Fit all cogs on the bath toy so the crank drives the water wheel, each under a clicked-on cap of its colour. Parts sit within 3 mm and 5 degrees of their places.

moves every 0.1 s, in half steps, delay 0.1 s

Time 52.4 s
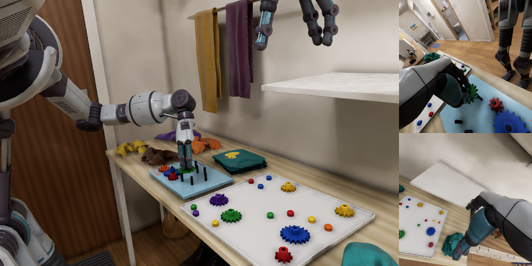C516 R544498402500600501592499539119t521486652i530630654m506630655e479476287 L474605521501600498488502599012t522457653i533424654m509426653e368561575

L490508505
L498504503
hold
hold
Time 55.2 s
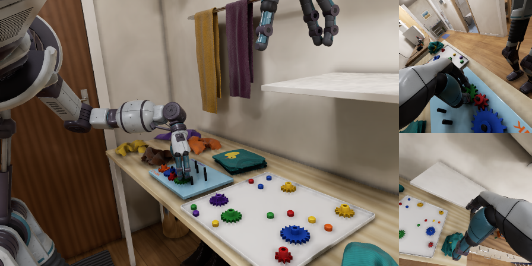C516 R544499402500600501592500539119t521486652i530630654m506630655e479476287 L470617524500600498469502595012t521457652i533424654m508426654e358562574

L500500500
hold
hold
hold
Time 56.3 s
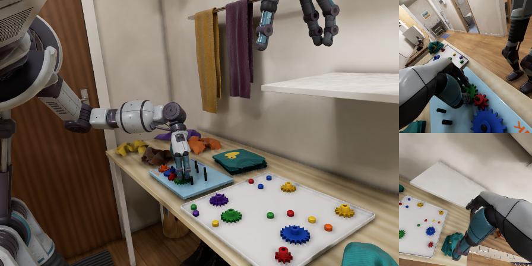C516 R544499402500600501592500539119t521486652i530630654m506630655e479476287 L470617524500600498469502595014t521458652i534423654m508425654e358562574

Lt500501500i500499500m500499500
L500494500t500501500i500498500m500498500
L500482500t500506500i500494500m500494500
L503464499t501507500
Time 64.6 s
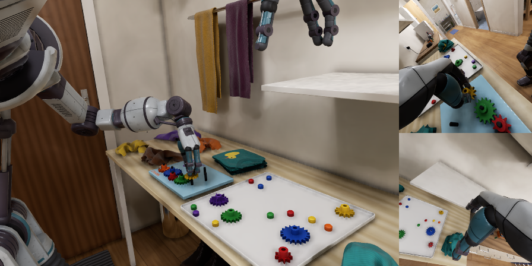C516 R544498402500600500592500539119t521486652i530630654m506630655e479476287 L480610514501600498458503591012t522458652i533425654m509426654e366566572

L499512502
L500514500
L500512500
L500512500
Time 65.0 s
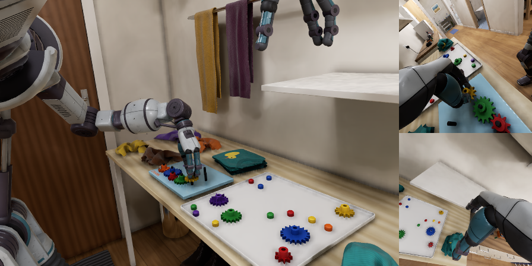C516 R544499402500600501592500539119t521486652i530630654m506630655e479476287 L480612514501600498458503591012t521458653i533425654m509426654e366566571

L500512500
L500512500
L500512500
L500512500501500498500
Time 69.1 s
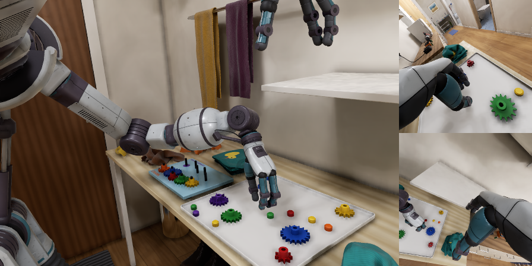C516 R544498402500600500592500539119t521486652i530630654m506630655e479476287 L537612449500600498461502592030t521467653i534416654m509416654e433577526

L569512421
L557512432
L538514455
L520516477
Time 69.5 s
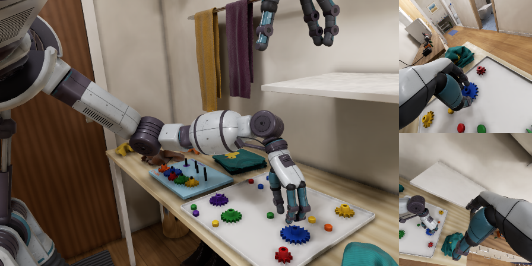C516 R544499401500600500592500539119t521486652i530630654m506630655e479476287 L551614433500600498461502592030t521467653i534416654m509416654e446572511

L508514495
hold
hold
hold
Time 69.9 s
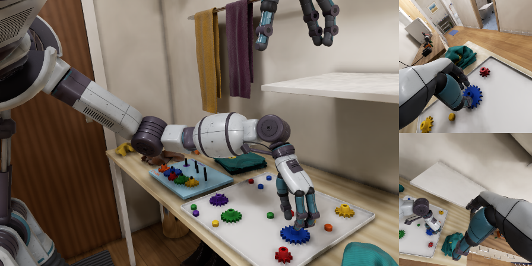C516 R544498402500600500592500539119t521486652i530630654m506630655e479476287 L554616430500600498461502592030t521467653i534416654m509416654e448572507

L500514500
L500526500t500498500m500502500
L498530499t500499500i500499500m500501500
L498522499t500495499i500501500m500502499
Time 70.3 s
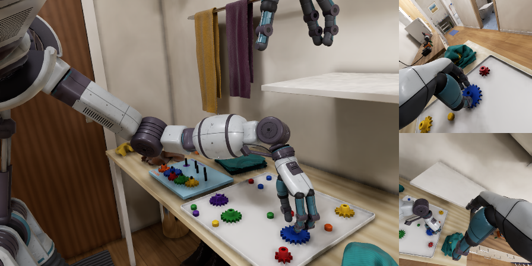C516 R544499402500600501592500539119t521486652i530630654m506630655e479476287 L554618430501600498461502592030t522467653i534416654m509417654e448572507

L500512500t500499500i500500501m500501500
Li500499500m500500501
Lt500497500i500501500m500502500
Lt499500500i500502500m500501500
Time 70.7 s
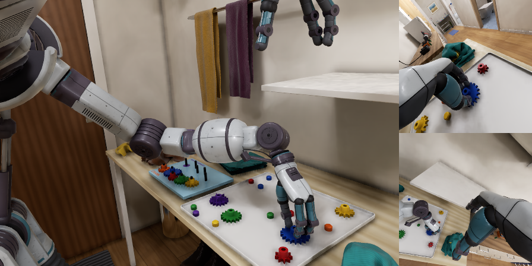C516 R544498402500600501592500539119t521486652i530630654m506630655e479476287 L554622430501600498461502592027t522465653i534416655m509418654e447573506

Lt500497500i500506500m500504500
Lt500496500m500505500
Li500505500m500505500
Lt500496500i500505500m500505500
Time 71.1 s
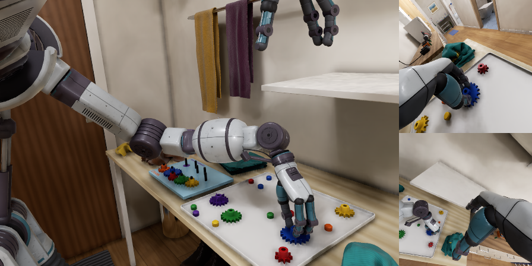C516 R544499402500600501592500539119t521486652i530630654m506630655e479476287 L554622430501600498461502592019t522461653i534421655m509422655e447573506

Lt500502500i500505500m499500500
Lt500497499i499501499m500501499
Lt501492498i499501499m500502499
Lt501490497i499501499m500504498
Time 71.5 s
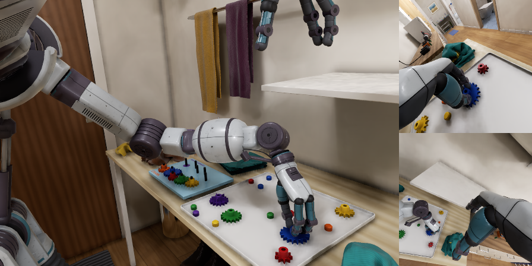C516 R544499402500600501592500539119t521486652i530630654m506630655e479476287 L554621430501600498461502592015t521461653i534425655m509425654e447573506

hold
Lt500492498i500504499m500505498
hold
hold
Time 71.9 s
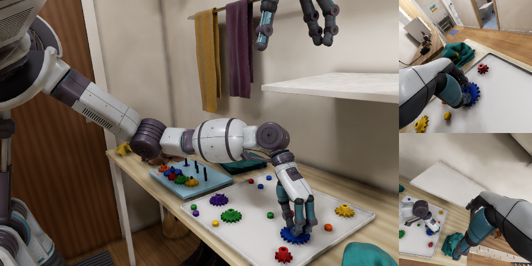C516 R544499402500600501592500539119t521486652i530630654m506630655e479476287 L554621430501600498461502592012t522457652i533424654m509425654e447573506

Li499504499
Lt500492498
hold
Lt500491498
L500496500t500491497
L500484500
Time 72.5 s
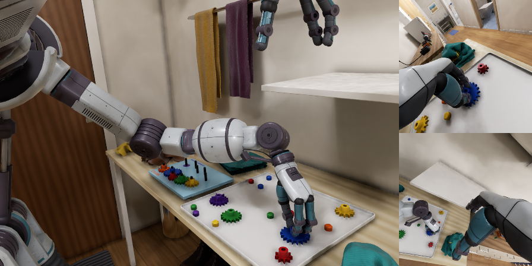C516 R544499402500600501592500539119t521486652i530630654m506630655e479476287 L554622430501600498461502592012t522457653i534424654m509426654e447573506

L498470503
L486458522
L472454544
L456466569501498503500
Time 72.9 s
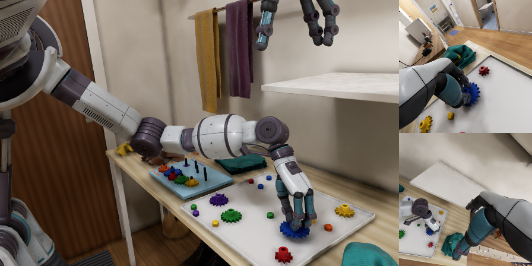C516 R544499401500600501592500539119t521486652i530630654m506630655e479476287 L553616431501600498461502592012t522457652i534424654m509426654e447573508

L443480585499496502500
L439490596
L438492598500496500500
L439492596501496503500
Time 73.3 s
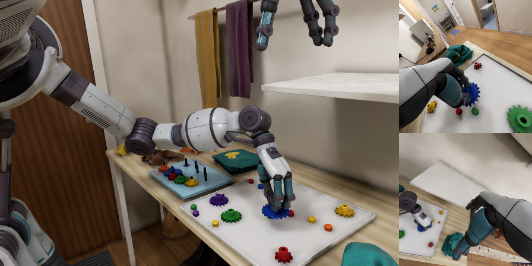C516 R544499402500600501592500539119t521486652i530630654m506630655e479476287 L542611447501600498459502591012t522457652i534424654m509426654e436576523

L437494595501494503500
L438492593
L437492595499494502500
L439492596499494502500
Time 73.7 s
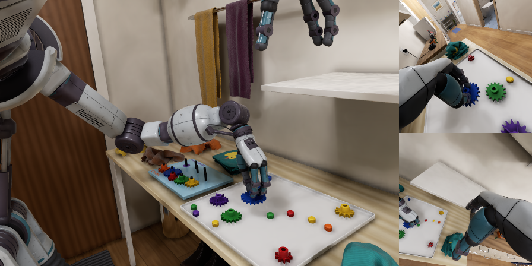C516 R544499402500600501592500539119t521486652i530630654m506630655e479476287 L530609466501600498456502590012t522457652i534424654m509426654e422577538

L439494596499494502500
L440492594502496501500
L437494595502496501500
L439492596501494503500
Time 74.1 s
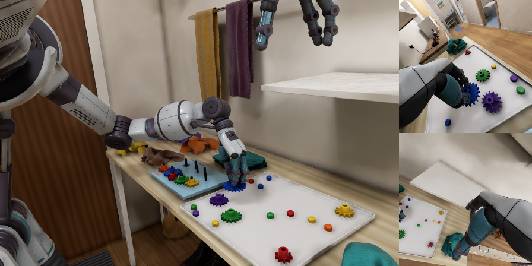C516 R544498402500600501592500539119t521486652i530630654m506630655e479476287 L517607486501600498453502588012t522457652i534424654m509426654e406576551

L437494595499494502500
L440492594
L439494592499496502500
L447494583
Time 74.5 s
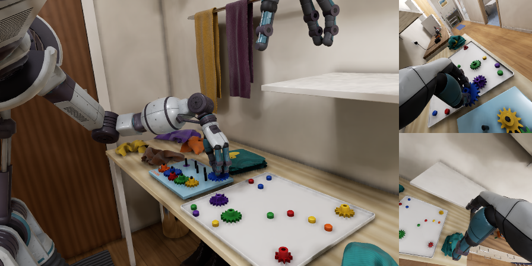C516 R544499402500600501592500539119t521486652i530630654m506630655e479476287 L504606505501600498450502586012t522457652i534424654m509426654e389572563

L454500568502498501500
L470504547
L483508527
L494506510
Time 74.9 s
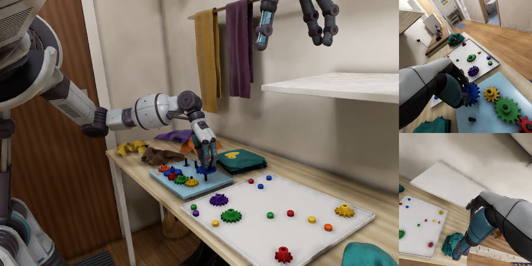C516 R544498402500600501592500539119t521486652i530630654m506630655e479476287 L495605519501600498448502585012t522457652i534424654m509426654e377567570

L498504503
hold
hold
hold
L500502500500506500500
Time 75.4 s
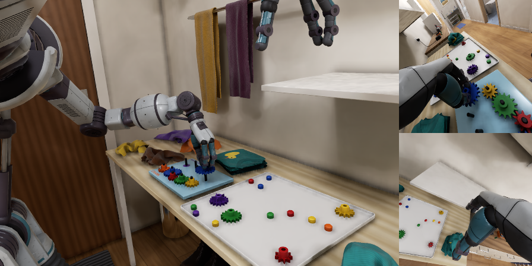C516 R544498402500600501592500539119t521486652i530630654m506630655e479476287 L494606521501600499448502586012t522457652i534424654m509426654e375567570

L501504503500512500500
L502506504500516500500
L501506503499516502500
L502508501
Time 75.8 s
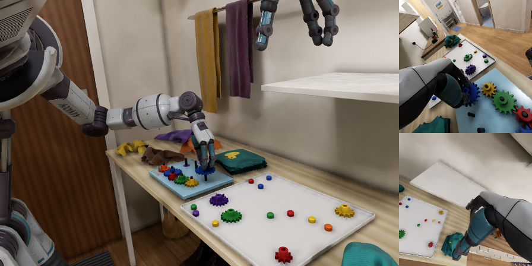C516 R544499402500600500592500539119t521486652i530630654m506630655e479476287 L494607521501600498456502590012t522457652i534424654m509426654e377567570

L500510500
L498512499
L498512499
L500510500
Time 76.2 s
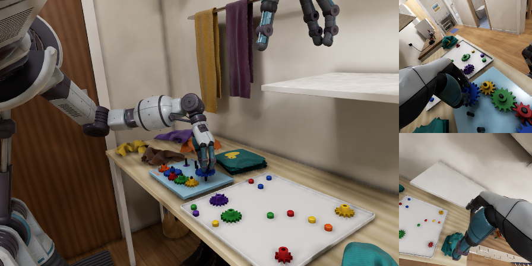C516 R544499402500600500592500539119t521486652i530630654m506630655e479476287 L494609521500600498458502591012t522457652i534424654m509426654e378567570

L500510500t500492498i499505498m499505498
L502510501
L500512500
L500512500
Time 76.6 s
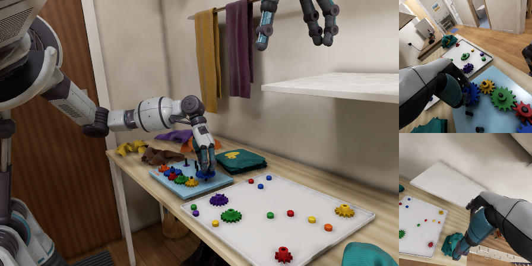C516 R544499402500600501592500539119t521486652i530630654m506630655e479476287 L494612521500600498458502591012t522458653i534425654m508426654e378568569

L500510500
L500510500
L500510500
L500512500
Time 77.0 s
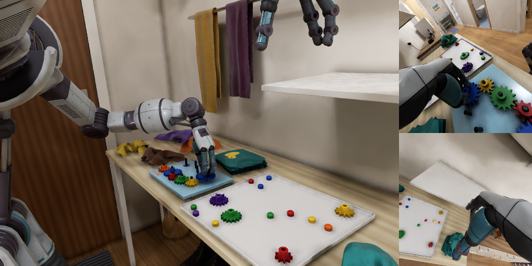C516 R544498402500600501592500539119t521486652i530630654m506630655e479476287 L494614521500600498458502591012t522458653i534425654m508426654e378568569

L500510500
L500512500
L500512500
L500512500
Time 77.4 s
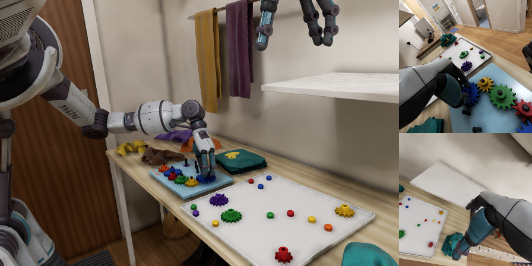C516 R544498402500600501592500539119t521486652i530630654m506630655e479476287 L494616521500600498458502591012t522458653i534425654m508426654e378569568

L500510500
L500510500
L500510500
L500500500
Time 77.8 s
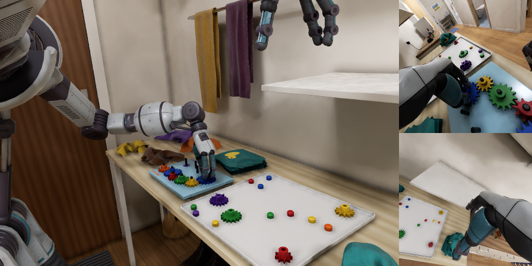C516 R544498402500600501592499539119t521486652i530630654m506630655e479476287 L494618521500600498458502591011t522458653i534425654m508427653e378570568

hold
hold
hold
hold
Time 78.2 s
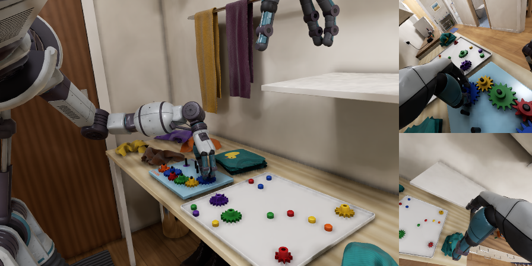C516 R544499402500600500592500539119t521486652i530630654m506630655e479476287 L494618521500600498458502591012t522458653i534425654m508427653e378570568

hold
L500500500t500492498m500503499
L500498500t500496499i500502500m500501500
Lt500501500i500499500m500499500
L500498500
